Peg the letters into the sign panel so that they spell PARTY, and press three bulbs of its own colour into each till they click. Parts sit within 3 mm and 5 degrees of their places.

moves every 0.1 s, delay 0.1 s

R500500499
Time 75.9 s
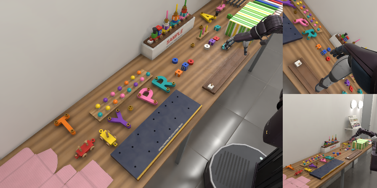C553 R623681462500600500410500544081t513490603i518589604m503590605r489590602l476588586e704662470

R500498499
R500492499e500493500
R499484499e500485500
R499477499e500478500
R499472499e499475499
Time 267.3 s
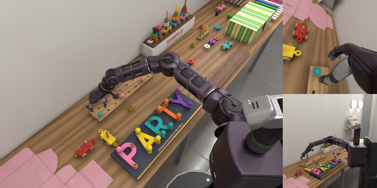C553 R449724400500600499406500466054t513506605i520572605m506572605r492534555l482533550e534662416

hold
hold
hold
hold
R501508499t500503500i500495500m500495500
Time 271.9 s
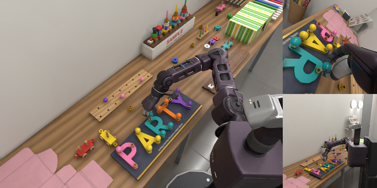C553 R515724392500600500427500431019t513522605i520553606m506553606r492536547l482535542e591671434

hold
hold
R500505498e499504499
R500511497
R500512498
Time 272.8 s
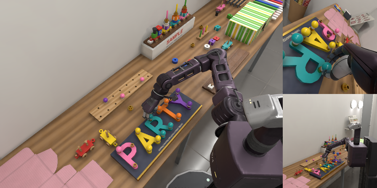C553 R515729392500600500427500431019t513522605i520553606m506553606r492536547l482535542e590671434

hold
R500502499
R500504499
R500506499t499512497
R500505499
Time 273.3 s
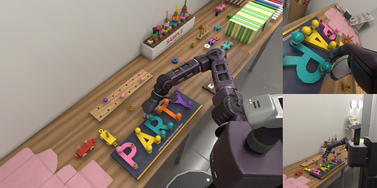C553 R515730392500600500427500431019t513522605i520553606m506553606r492536547l482535542e590671434

R500505499e497496501
Rt500514496i499493498e497494501
Rt501516496m499492497
R500502499t501518495i499492497
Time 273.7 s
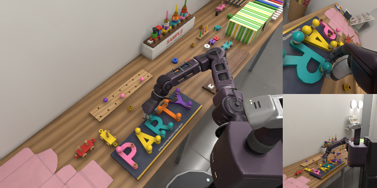C553 R515731392500600500427500431019t512521605i520552605m505553605r492536547l482535542e589670434

R500499499
R500497500i499493498m500492497
R499496499
Rt500513497i499495499m500494498
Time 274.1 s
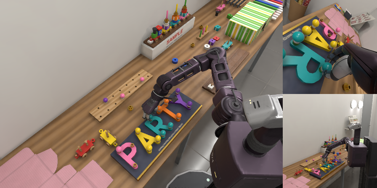C553 R515730392500600500427500431019t512521605i520552605m505553605r492536547l482535542e589670434

hold
R500499499i499494498
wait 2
R500501499t500506499i499497499m500497499
R500502499t500501500i500500501m500499500
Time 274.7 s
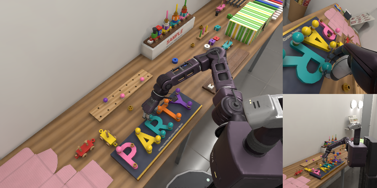C553 R515730392500600500427500431019t512521605i520552605m505553606r492536547l482535542e590670434

Rt500498500i500502500m500502500
R500498499t500496500i500504500m500504500
R500487499t500491499i500513499m500512499r500500501l500500501
R498475501t500485499i500519499m500518499r500499504l500498504
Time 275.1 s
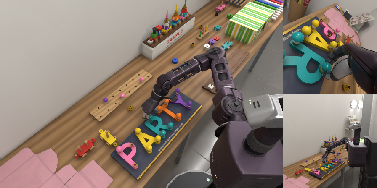C553 R515730392500600500427500431026t512518605i520556606m505556606r492536547l482535542e589670434

R489469510500503500500t500490500i500514500m500514500r500499503l500499503
R478471522500507500500r500499505l501498505
R466481534500511500500r500499504
R459492541500512500500m501500500r500499504l501499503
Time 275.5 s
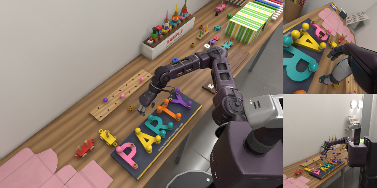C553 R510719397500600500424500435054t512506605i520572606m505572605r492534552l482533547e589669434

R455498545500513500500
R455500545501514500500l500500501
R456500545501514500500
R456501545501514500500
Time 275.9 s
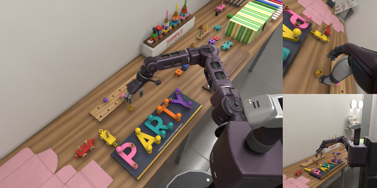C553 R493718414500600499414500449054t512506605i520572606m506572605r492534555l482533550e579666434

R457507544501513500500
R461514540501512501500
R473521527501509501500
R486524515
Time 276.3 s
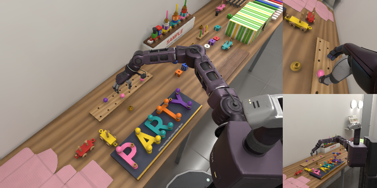C553 R478722430500600499407500464054t512506605i520572606m506572605r492534555l482533550e564665431

R496518505
R500508501501501500500
Re499493500
hold
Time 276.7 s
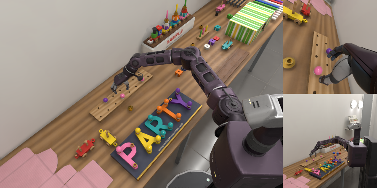C553 R475727432500600499406500467054t512506605i520572606m506572605r492534555l482533550e560666430

hold
hold
R501500499
hold
hold
R501499498
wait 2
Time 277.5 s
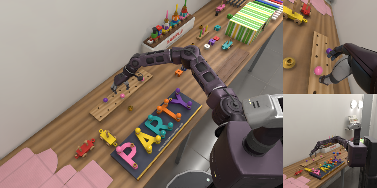C553 R476727432500600500406500467054t512506605i520572606m506572605r492534555l482533550e559665430

R501499499
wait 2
R501507499t501504500i499497500m500495500
R501515499
R501521499t500504500i500496500m500495500
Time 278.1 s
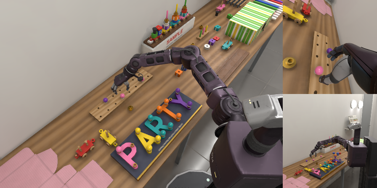C553 R476729432500600500406500467050t512508605i520571606m506570605r492534555l482533550e559665430

R500522499t500504500i500496500m500495500
R500519499t500504500i500496500m500495500
R501516499t500504500i500495500m500494500
R501509499t500504500i500495500m500495500
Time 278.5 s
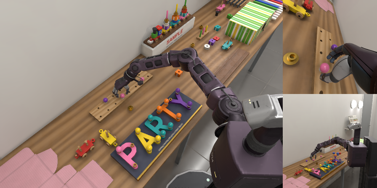C553 R476737432500600499406500467040t513513605i520566606m506563605r492534555l482533550e557668429

Rt500504500i500494500m500494500
Rt500505500i500494500m500494500
Rt500505500i500494500m500494500
Rt500505500i500493500m500494500
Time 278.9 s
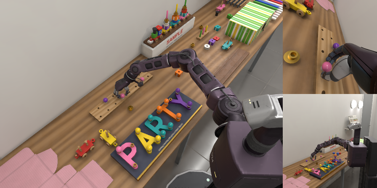C553 R476738432500600500406500467027t513518605i520559606m506556606r492534555l482533550e557669429

Rt500505500i500493500m500494500
Rt500501500i500493500m500499500
Rt500503499i500498499m500497499
R501498499t500510498i499496498m499495498
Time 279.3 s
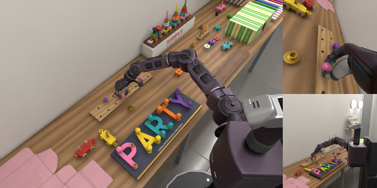C553 R476738432500600500406500467022t513519605i520553606m506553606r492534555l482533550e557669429

R501488499t501516496i499494498m499493497r500500498l500500498
R501474498t501513497i499494498l501500498
R501461495r500500497
R502454489501499500500l501500498
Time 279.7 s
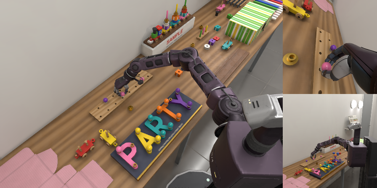C553 R476733432500600500406500467019t513521605i520553606m505552606r492534553l483533548e558667429

R505456478501497500500r500500498
R508463465500496500500t501513496r500500498l500500498
R511477452500494500500t501515496i499493498m500493497r500500498l500500498
R513488444500493500500t501516496i499492498m500492497r500500498e509495501
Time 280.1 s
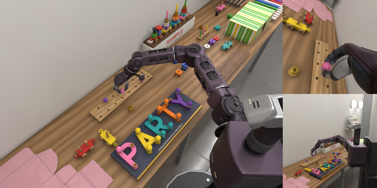C553 R478718423500600500407500464019t513521604i520553605m505552606r492533551l483533546e563663431

R514495440500493500500r500500498l500501498
R514498439499493500500
R514499439499493500500i498492497r499501499
R513499440499493499500
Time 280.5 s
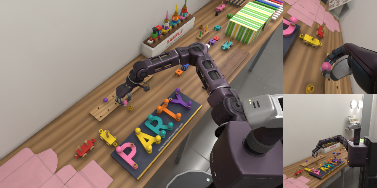C553 R483716401499600501411500455019t513521605i520552606m505552606r492533549l482534544e566662432

R513498440499493499500
R513499439500492500500r500501499l500501499e483492495
R514499439500492500500e479490493
R514500440500493500500
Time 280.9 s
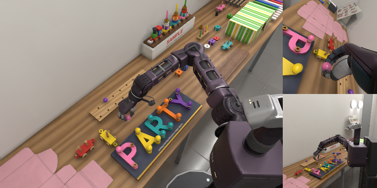C553 R487715382500600500415500448019t513521605i520552605m505552606r491534548l482534543e561660431

R513507443499494500500
R511515450499494500500
R508522466
R504523482
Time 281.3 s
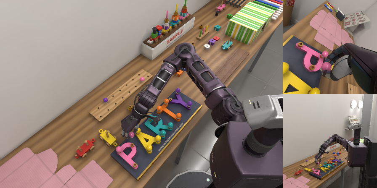C553 R493719359500600500420500440019t513521605i520552605m505552606r492535547l482535543e551658426

R502516494500499500500
R501507498
hold
hold
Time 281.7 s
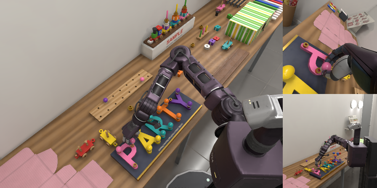C553 R493724356500600500421500439019t513521605i520552605m505552606r492535547l482535543e547660424

hold
R499506499
R498511499
R499514499
R500511499t500516496r500501499l500501500
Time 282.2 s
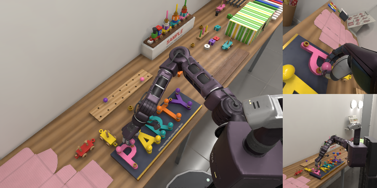C553 R493727356500600500421500439019t513521605i520552605m505552606r492535547l482535543e546661424

R500506499
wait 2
R501500499
hold
R501501499
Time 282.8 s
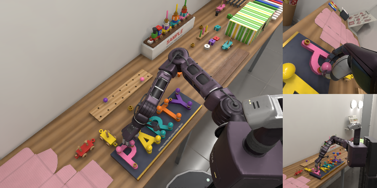C553 R493729356500600500421500439019t513521605i520552605m505552606r492536547l482536543e545663424

R500503499
R500504499
R500505499
R501505499
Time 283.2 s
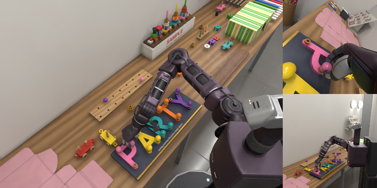C553 R493730356500600500421500439019t513521605i520552605m505552606r492536547l482536543e545663424

hold
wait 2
R500501500
R500498500
R500496499
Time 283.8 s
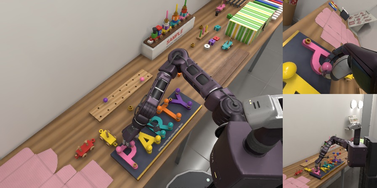C553 R493731356500600500421500439019t513521605i520552605m505552606r492536547l482536543e545664423

R500496499
hold
hold
hold
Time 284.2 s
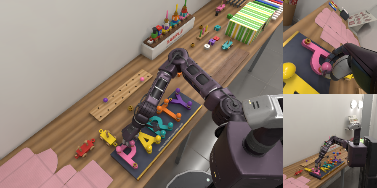C553 R493730356500600500421500439019t512521605i520552605m505552606r492536547l482536543e545663424

R501501499t500512497i499494498m500494497
R501502499t500504499i500498499m500498499
Rt500499500i500501500m500501500
R500498499t500497500i500503500m500503500
R501487499t500495500i500505500m500505500e502492500
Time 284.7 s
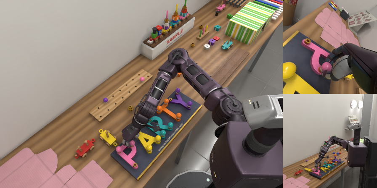C553 R493730356500600500421500439021t513520605i520553605m505553606r492536547l482536543e545664424

R499475501500501500500t500484499i500517500m500519499r500500503l500499503e506485503
R493469512500504500500t500487500i500517500r500499503l500499502
R485471526500508500500t500493500r500498506l500499503
R477482540500513500500i500504500m500503500r500500503l501497503
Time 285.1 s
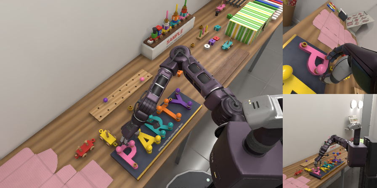C553 R492723358500600500420500441049t513507604i520568606m505569605r492535549l482535545e547659424

R472491549500515500500r500500503l501498503
R469498553500517500500l501499502
R468499554500517500500r500500502
R469500554500517500500l500500501e503498501
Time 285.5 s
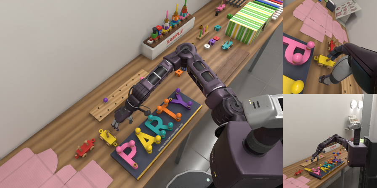C553 R483718372500600500412500453054t512506605i520572606m505572605r492535553l482532548e553659427

R469500554501517500500l500500501
R469499554501517501500r500499501l500500501
R469499554501517500500
R469500553501517500500l500500501
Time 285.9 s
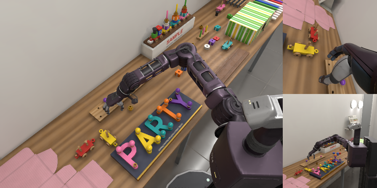C553 R471718393500600499403500474053t512506605i520572606m505572605r492535554l482532549e552659427

R469501553501517500500
R470507551501516501500
R473513546501514501500
R482521531501510501500e478509488
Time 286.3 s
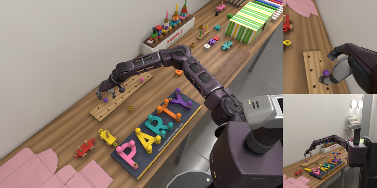C553 R458719416501600499400501498053t512506605i520572606m505572605r492534555l482532550e546660424

R490524516501506500500e486510491
R497517505e493506495
Re499506499
R501501499
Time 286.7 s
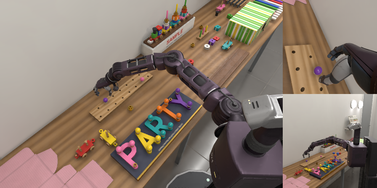C553 R453726424501600499400501508053t512506605i520572606m505572605r492534555l482532550e540664420

hold
hold
R501507498t500505500i500496500m500495500
R501515498
